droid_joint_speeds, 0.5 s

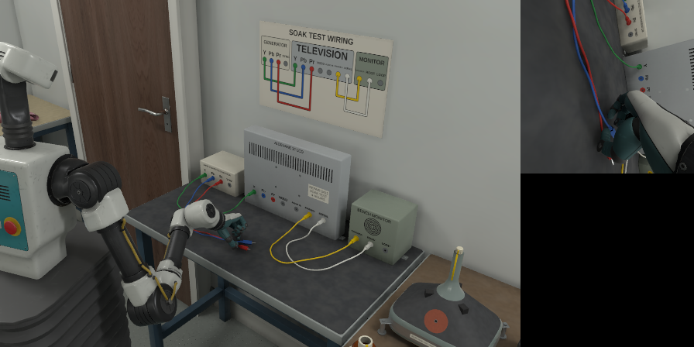R joints -4 24 121 -4 -68 -8, 434 -388 783, 13 -52 -85, 98 19 3, 9, tips 17 30 105, 17 65 108, 6 43 74, -10 40 66, -21 39 59. Torso joints 272. Base. Camera -819 -883 1703, 85 29 -44, 32 -95 0

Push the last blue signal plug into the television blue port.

[-0.02, 0.22, -0.08, 0.14, 0.10, 0.13, 0.89, -0.002, 0.000, 0.003, 0.000, 0.000, 0.000, 0.000, 0.000, 0.000, 0.000, 0.000, 0.000, 0.000, 0.000, 0.000, 0.000, 0.000, 0.000, 0.000]
